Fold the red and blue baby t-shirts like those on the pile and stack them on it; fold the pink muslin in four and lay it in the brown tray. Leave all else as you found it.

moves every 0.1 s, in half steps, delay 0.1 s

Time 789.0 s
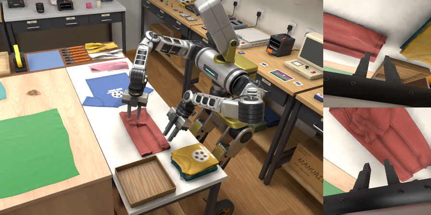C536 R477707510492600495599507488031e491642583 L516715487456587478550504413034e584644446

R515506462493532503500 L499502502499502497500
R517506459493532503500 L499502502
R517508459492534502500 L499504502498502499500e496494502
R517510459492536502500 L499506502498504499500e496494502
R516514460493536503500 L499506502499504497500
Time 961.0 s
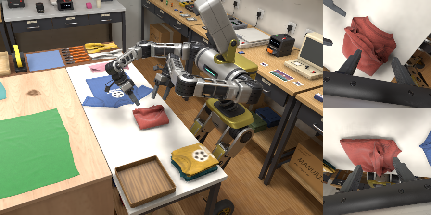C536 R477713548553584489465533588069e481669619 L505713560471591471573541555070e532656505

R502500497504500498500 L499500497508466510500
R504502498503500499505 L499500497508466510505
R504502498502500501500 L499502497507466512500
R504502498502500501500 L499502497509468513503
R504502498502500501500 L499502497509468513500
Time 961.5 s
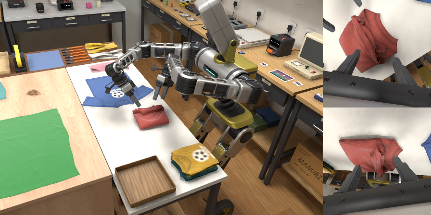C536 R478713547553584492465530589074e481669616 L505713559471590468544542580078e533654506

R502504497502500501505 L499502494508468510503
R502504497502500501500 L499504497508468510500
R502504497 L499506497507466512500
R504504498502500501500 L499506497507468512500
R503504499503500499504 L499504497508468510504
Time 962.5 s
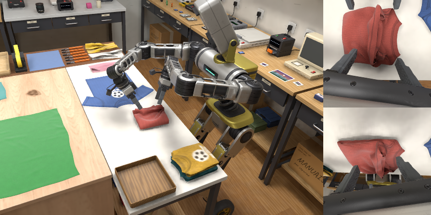C536 R479715546552585495465527589083e481670615 L504715557473590465484532593088e532657506

R501506498502500501500 L499506497506472509500
L499502497503484507500
L498500499501494503500
L500500500
hold
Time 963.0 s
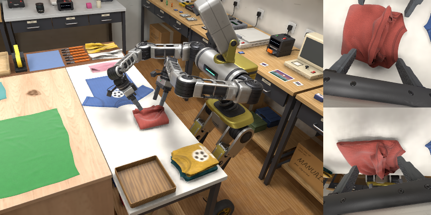C536 R480716546552586496465526590088e481670614 L504716557474589464465526590091e532658506

R500502500 L500504500
R500516500 L500518500
R499532502 L500532500
R499540502501500498500 L499540502
R499538502 L499538502
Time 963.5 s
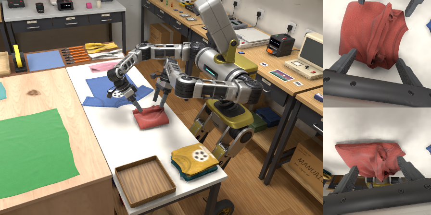C536 R480720546552585496464526590088e481671614 L504720557474589464465526590091e532660507

R502524501 L500524500501502498500
hold
R500500500
hold
L500500500
hold
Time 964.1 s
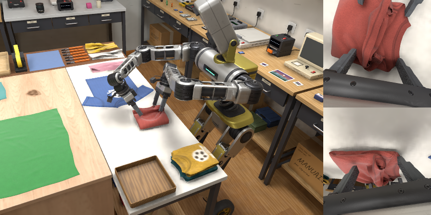C536 R480725546552585496465526590088e481674614 L504725557474590464466526590091e532663507

R503504499 L500504500
R503508499 L499508497
R503508499 L498508496
R503506499 L498506499
R504506500
R504508500 L500502500
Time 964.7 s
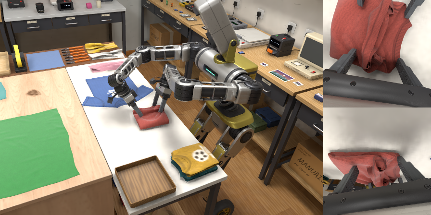C536 R480726546552585496465526590088e481675614 L504727556474590464465526590091e532663507

L498504499
hold
R502506501 L499504497
hold
hold
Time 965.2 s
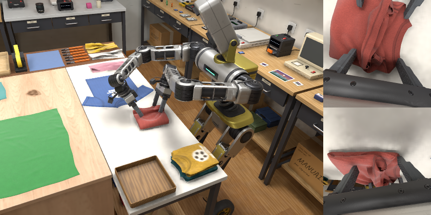C536 R481726546552585497464525590088e481675614 L504727556474590465466525590091e532664506

R502508501
L498504499
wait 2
R502508501498500499492 L499504497498500499491
R501508503 L497506501
R498508506497502498492 L497506505497498501490
R499508509 L496506509496498500492
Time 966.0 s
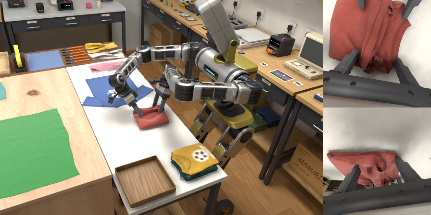C536 R481727546552585496465526590071e481675614 L503727557474590464465526590080e532664507

R498508511497500498493 L496508509497498498490
R497510508497500498500 L496508507498500499492
R498510506497500498493 L496510507498500499490
R498512506
R500512504497500498494 L496508502498498499492
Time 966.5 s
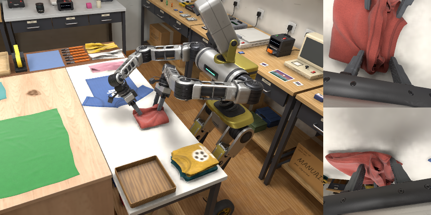C536 R480727548553585494465528589056e481675616 L503728558475589462465528589058e532664510

R498512506 L496510502496500500500
R500512504498500499494 L497508501496500500494
R500512504498500499500
R501512503498500499493 L497508501498500499494
R501512503497500498500
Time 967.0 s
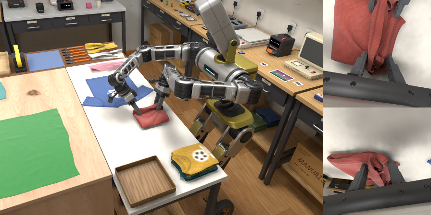C536 R480728549553584492465530589036e481676618 L503728559475588460465530589036e531664512

R499510502497500498495 L497506501498500499495
L497506501497500498500
R500510500498500499495 L498506499498500499495
R500512500
R501512498498500499494 L498506499500500500494
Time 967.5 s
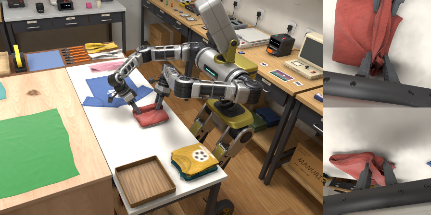C536 R480728549554583491466532588025e481677618 L503728559476588459465532588026e531665513

L499506497498500499500
R501510498498500499494 L499506497498500499493
L499506497
R499508497500500500493 L501506498500500500492
R499508497500500500493 L499506497500500500492
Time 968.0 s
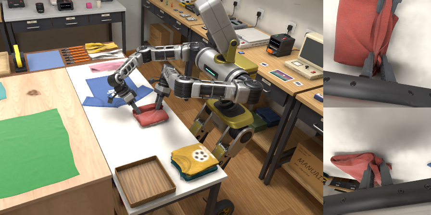C536 R480729548555583490466533588009e482677618 L503728559476587457465534587012e531665514

R500510500 L500508500501500498494
L499506502501500498494
L499508502503500499495
L500508500503500499495
L500506500503500499495
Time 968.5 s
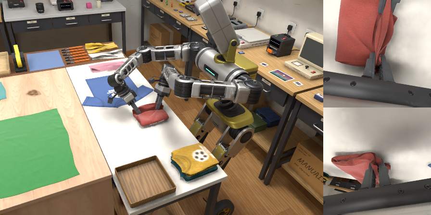C536 R480729548555583490466534588009e482677618 L503728558476587457465534587010e531664514

hold
R500508500 L499508502
hold
hold
hold
R500510500
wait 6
R500508500
hold
hold
hold
R500510500
hold
L499506502
hold
L499508502
hold
hold
hold
R500508500
hold
hold
R500510500 L499506502
hold
hold
hold
hold
L500508500
hold
hold
L499506502
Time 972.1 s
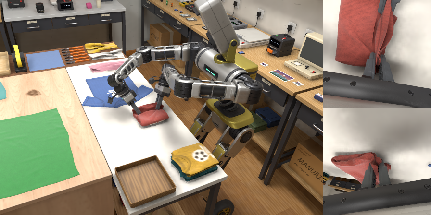C536 R480729548555583490466534588009e482677618 L503728559476587457465534587010e531664514

R500508500
hold
hold
R500510500
L500508500
hold
hold
L499506502
hold
R500508500 L499508502
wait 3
R503496495502500501500 L500496496504500500500
R504484491506500502500 L504482491506500502500
R505472484508500503500 L505472484508498503500
R506462483507498504500 L507464481508498503500
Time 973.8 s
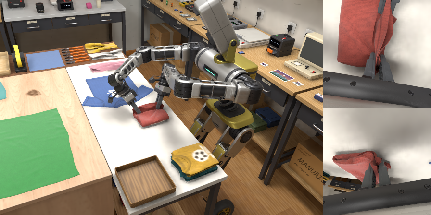C536 R480727547554583491465532588008e481676617 L503726558476588459465532588010e531663511

R507458481507498504500 L509458479509498504500
R509456479509498504500 L511456476509500504500e509464456
R511454476511500505500 L510456473509502504500e514450452
R510454473511504505500 L511454472512502503500e516460449
R510454473511506505500 L513454468512504503500e520472444
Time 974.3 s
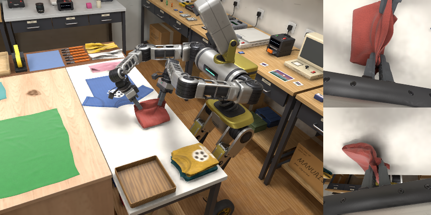C536 R483714541551586500464522591008e481668608 L506714551472591468464521591009e535653497

R511454472512506503500 L513454465511506505500
R513454468512506503500 L515454465511506505500
R516456468511506505500 L517456463512504503500
R515460469511506505500 L518462461511506502500
R515462469509508504500 L518464461509510504500
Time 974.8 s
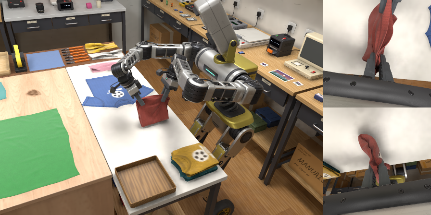C536 R486702533547588506469510594008e482661597 L510702541468592480468509594009e542648480

R516464472508510503500 L518466464508510503500
R516468472506512502500 L518470464506510502500
R515472474506512502500 L517476466506512502500
R515476476506510502500 L517478466506510502500
R515478481506508502500e510476480 L515482469507508500500
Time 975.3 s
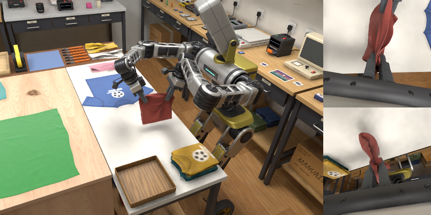C536 R490694526546588508477503597008e485657590 L515694532464593489477503597009e550647468

R511484483504508500500e510476485 L512486477504508500500
R505490489 L506492487
R502498497
R500500500500500500500 L500500500
R499500502
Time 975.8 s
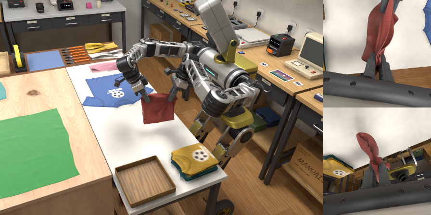C536 R492690523546588508482500598008e486652587 L517691527463593493482500598009e556648462

hold
hold
R500500500
hold
hold
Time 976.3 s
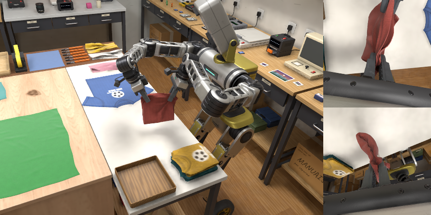C536 R492690523546588508482500598008e486652587 L517691527463593493482500598009e556648462

hold
hold
hold
hold
hold
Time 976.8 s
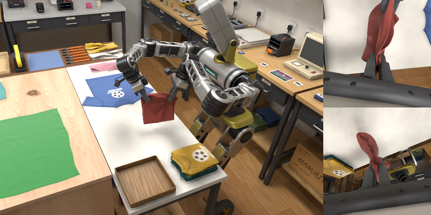C536 R492690523546588508482500598008e486653587 L517691527463593493482500598009e556648462

hold
R506498494503506499500 L506498487503508499500
R512494489503514499500 L513494475506514499500
R515492484504518500500 L519492467507518500500
R515490484504520500500 L518492464504522500500
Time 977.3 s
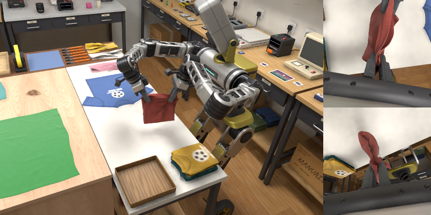C536 R494689521547588507489499599008e487652586 L519690524463593498488498599009e562650456

R519490481506524499500 L520492461504524500500
R525490480506526499500 L524492459506524499500
R530492476506526499500 L525492454506526499500
R531492475506526499500 L527492451506528499500
R533492474506528499500 L530492450507530497500
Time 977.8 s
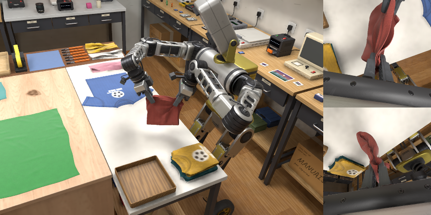C536 R499687516548588501509494599008e487651585 L524688514464593509508493599009e576655446

R536492473507530500500 L531494448506530499500
R537494472507532500500 L530494446507532500500
R539496468507532497500 L534496443508534498500
R544498469508532495500 L534498443509534497500
R547498468510532495500 L535500442508532495500
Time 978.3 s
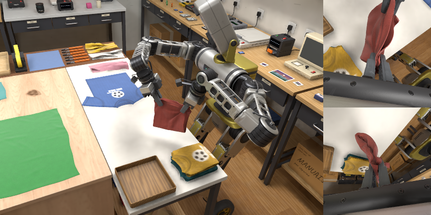C536 R511685507548587492539487591008e489648582 L534686497471592527539486591009e603663439

R549500465510530495500e515484481 L538500441509532494500
R552500464510530492500e514488478 L540500442511532490500
R556500465511530490500 L541502443511532490500
R558502466511530490500 L540502445508532491500
R558502466510530492500 L542502446508530491500
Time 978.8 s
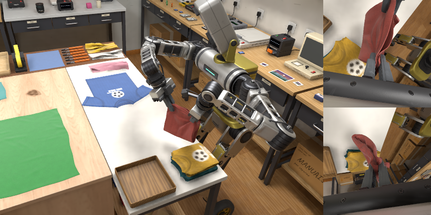C536 R525685498551585487561474575008e493646576 L544686482487590542562474574009e615665440

R559502467508530491500 L541502448511530490500
R558502468508528491500 L540500452511528490500
R557502470510526492500 L538502456508526491500
R555502474509522489500 L538504460508524491500
R551504476508518488500 L539506465508520488500e506498499
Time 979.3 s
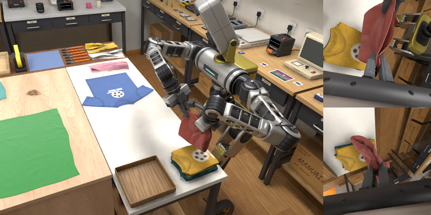C536 R541686489554582481576463554008e498645570 L555687468506586551576463554009e619667440

R542508479508514488500 L533508474508516488500
R536508485506512490500e509506489 L527508480505514489500e511478502
R532510487504512491500e509500489 L526508481504512491500e513464501
R532508487503510492500e509502489 L528506482504510493500e515464503
R531506489504508493500 L526510486504508493500e513470506
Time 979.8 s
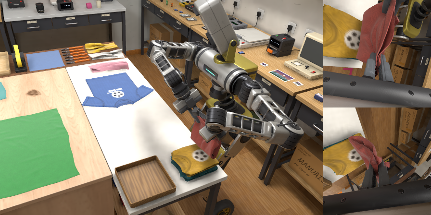C536 R551688484559578478578453542008e501646566 L563689462521582554578453541009e622661441

R519504493 L514506493503506495500e503484502
R504502498501502498500 L504502498e502494501
hold
hold
hold
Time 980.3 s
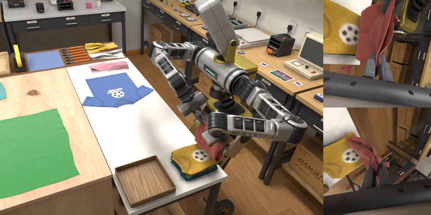C536 R555689483560577478578450538008e501647565 L566690460525580555578450538009e622658441

hold
hold
hold
hold
hold
